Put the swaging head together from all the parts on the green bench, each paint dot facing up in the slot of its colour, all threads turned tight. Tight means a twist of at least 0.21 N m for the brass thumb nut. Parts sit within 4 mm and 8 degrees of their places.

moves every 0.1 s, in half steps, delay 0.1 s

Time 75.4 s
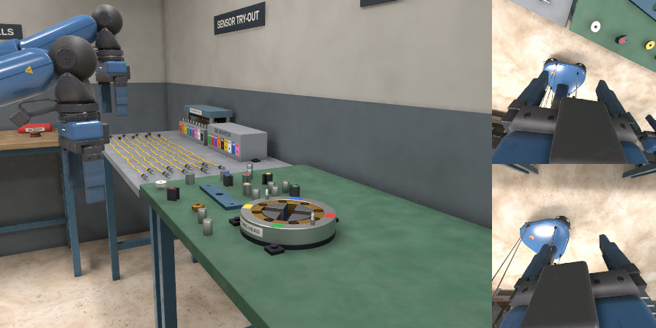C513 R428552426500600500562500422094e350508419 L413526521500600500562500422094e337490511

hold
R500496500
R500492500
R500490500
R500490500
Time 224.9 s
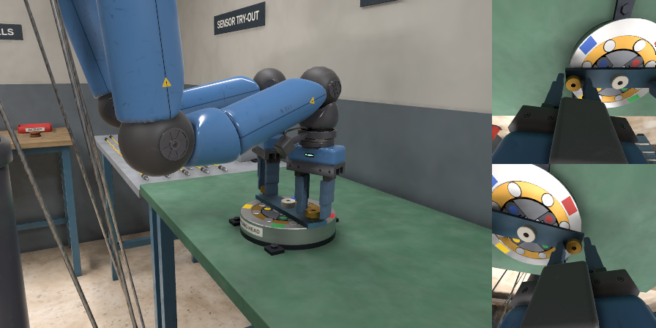C513 R531564433500600500586500449038e470520384 L512564472500600500537500407038e433516472

R500500500500382500500 L500500500500382500500
R498500499500382500500 L500500500500380500500
R498500499500382500500 L500500500500380500500
R500498500500382500500 L500498500500382500500
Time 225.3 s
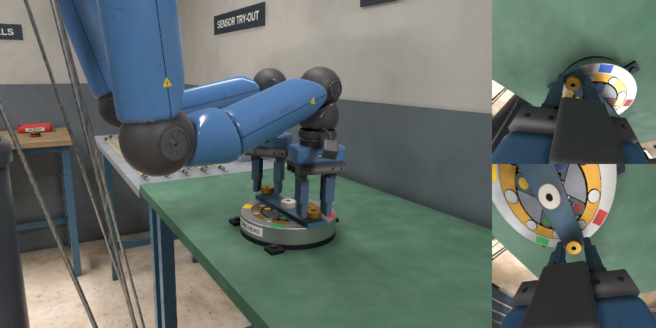C513 R531564433499600500594500535038e470520384 L512564472500600500596500471038e433516472

R499498502501382498500 L498500499500382500500
R499500502501382498500 L500500500501382498500
R500500500500382500500 L500500500501382498500
R500500500500382500500 L500498500500382500500
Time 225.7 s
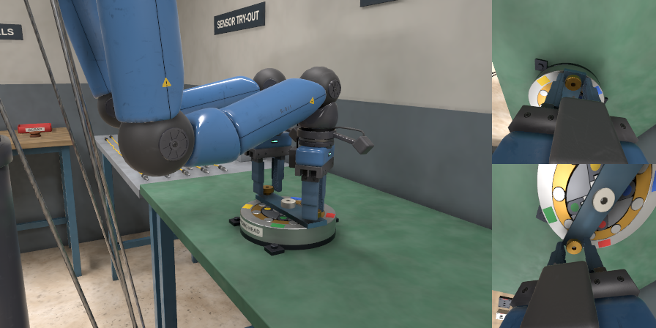C513 R531564433500600500531500595038e470520384 L512564472500600500582500557038e433516472

R500500500500390500462 L500500500500390500461
R500500500500430500500 L500500500500432500500
L498500499500476500500
hold
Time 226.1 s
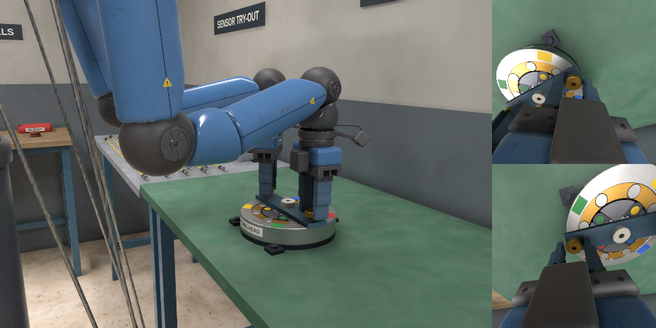C513 R531564433500600500458500591031e470519384 L512564472500600500523500597038e433516472

hold
hold
R498500499500508500500 L500498500500510500500
R498500499500550500500 L500498500500550500500
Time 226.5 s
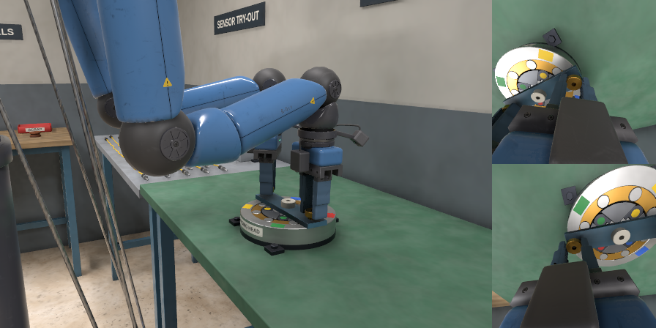C513 R531564433500600500457500590028e470519384 L512564472500600500521500598029e433516472

R498500499500594500500 L500498500500594500500
R498500499500614500500 L500498500500614500500
R500500500500618500500 L500498500500618500500
R500500500500618500500 L502500501500618500500
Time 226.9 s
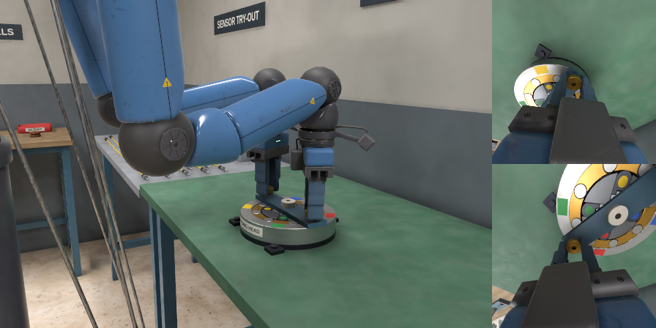C513 R531564433500600500515500599028e470520384 L512564471500600500572500569028e433516472

R499500502500618500500 L502500501500618500500
R499500502500618500500 L502500501500618500500
R499500502500618500500 L502500501500618500500
R499500502500618500500 L502500501500618500500
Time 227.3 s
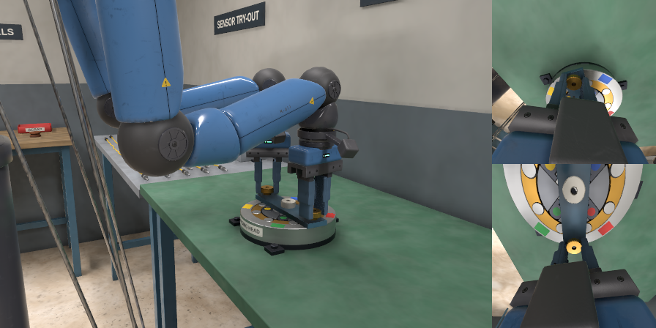C513 R531564432500600500587500550028e470520384 L512565471500600500599500487028e433516471

R499500502500618500500 L503500503500618500500
R500500503500618500500 L504500501500618500500
R502500501500618500500 L504500501500618500500
R502500501500618500500 L504500501500618500500
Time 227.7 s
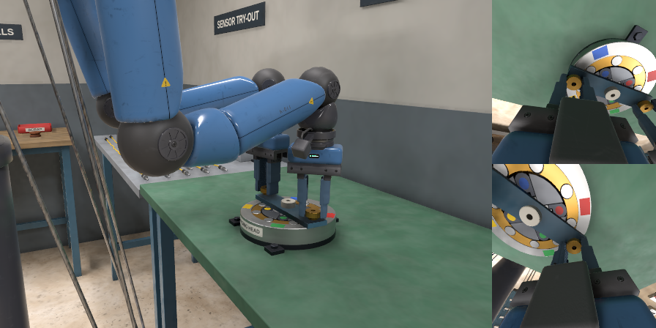C513 R531564432500600500593500463028e470520384 L512565471500600500552500414028e433516472

R502500501500620500500 L506500500500620500500
R502500501500618500500 L506500500500620500500
R502500501500618500500 L504500498498618499500
R502500501500618500500 L504500498498618499500
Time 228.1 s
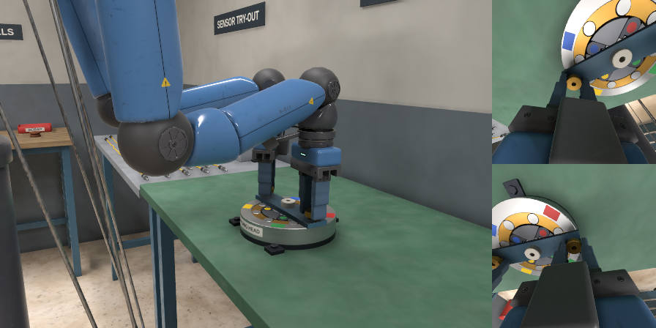C513 R531564433500600500529500404028e470520384 L512565472499600500465500406028e433516472

R502500501500618500500 L504500498498618499500
R503500500500618500500 L504500498498618499500
R503500500500618500500 L503500497500618500500
R501500498500618500500 L503500497500618500500
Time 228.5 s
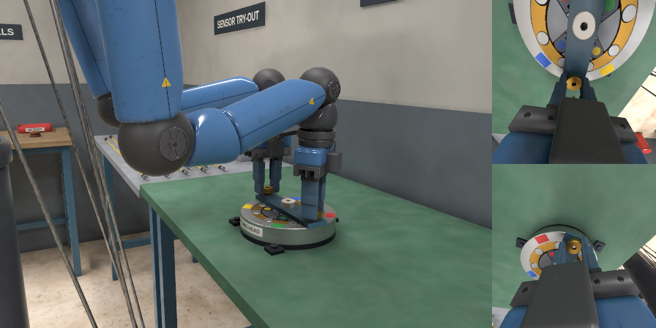C513 R531564433500600500443500418028e470520384 L512565472500600500405500469028e433516472

R501500498500620500500 L503500497498620499500
R501500498500620500500 L503500497500620500500
R501500498500618500500 L503500497500618500500
R501500498500618500500 L500500497500618500500
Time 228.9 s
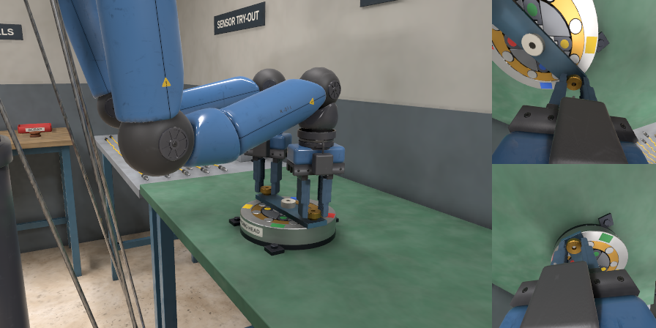C513 R531564433500600500400500493028e470520384 L512565472500600500417500555028e433516472

R501500498500610500510 L500500497500610500510
R500500500500568500500 L500500497499568502500
R498500499500524500500 L500500497499524502500
L501500498500504500500
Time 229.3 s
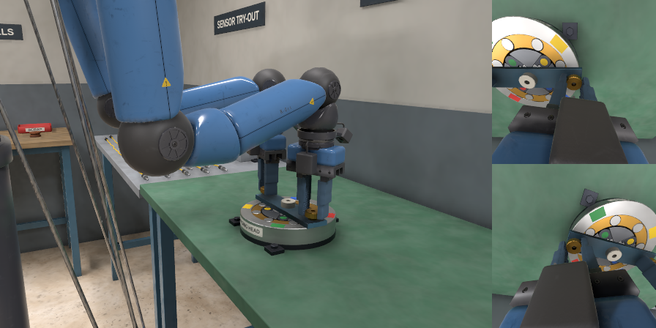C513 R531564433500600500422500562028e470520384 L512565472500600500475500597028e433516472

L500498500
hold
hold
hold
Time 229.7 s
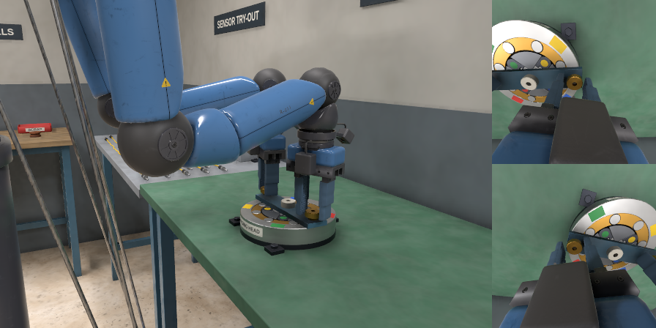C513 R531564433500600500423500563038e469520383 L512565471500600500477500597038e433516471

hold
R500498500500450500500 L500500500500450500500
R500498500500400500500 L500500500500400500500
R500500500500384500500 L500500500500384500500
R500500500500382500500 L500500500500382500500
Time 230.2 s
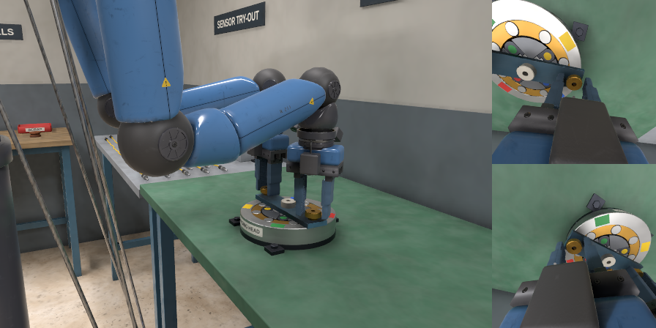C513 R531564433500600500405500531038e470520384 L512565472500600500443500582038e433516472

R500500500500382500500 L500500500500382500500
R500500500500382500500 L500498500500382500500
R500500500500382500500 L498498499500382500500
R500498500500382500500 L498500499500382500500
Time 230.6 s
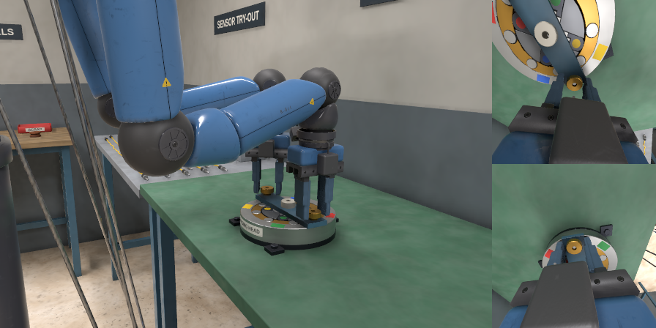C513 R531564433500600500416500445038e470520384 L512565472500600500400500507038e433516472

R500498500500382500500 L500500500500382500500
R500500500500382500500 L500500500500382500500
R500500500500382500500 L500500500500382500500
R500500500500382500500 L500500500500382500500
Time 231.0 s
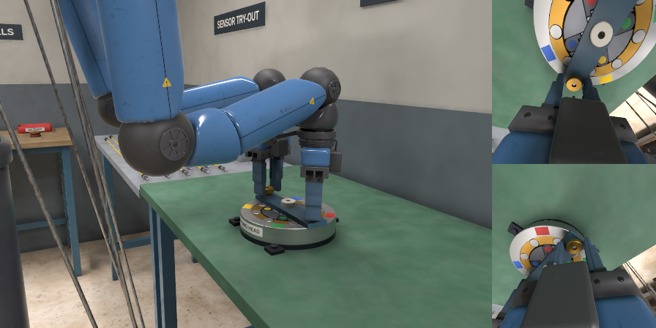C513 R531564433500600500491500400038e470520384 L512565472500600500432500427038e433516472

R500500500500382500500 L500500500500382500500
R498500499500382500500 L500498500500382500500
R498500499500382500500 L500498500500382500500
R500500500500382500500 L500500500500382500500
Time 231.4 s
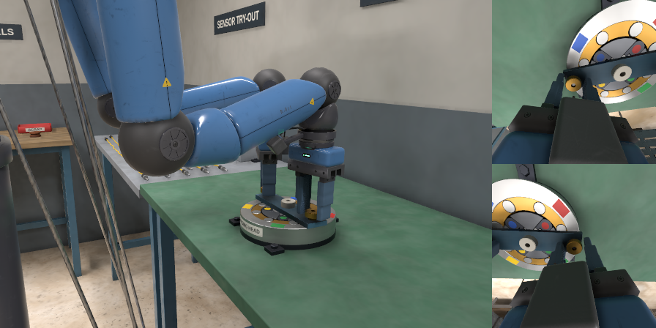C513 R531564433500600500572500431038e470520384 L512565472500600500515500401038e433516472

R500498500500382500500 L500500500500382500500
R500498500500382500500 L500500500500382500500
R500500500500382500500 L500500500500382500500
R500500500500382500500 L498498499500382500500
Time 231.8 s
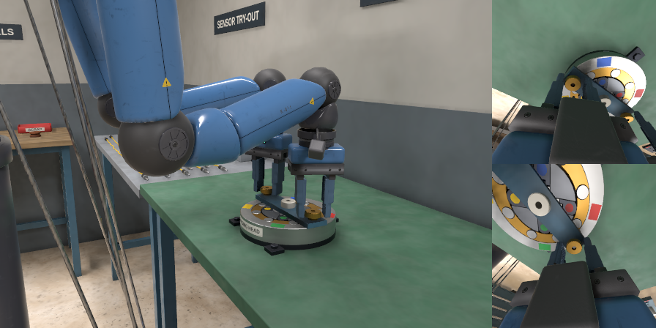C513 R531564433500600500599500513038e470520384 L512565472500600500587500450038e433516472

R500500500500382500500 L498498499500382500500
R500500500500380500500 L500500500500382500500
R500498500500380500500 L500500500500382500500
R500498500500382500500 L500500500501382498500
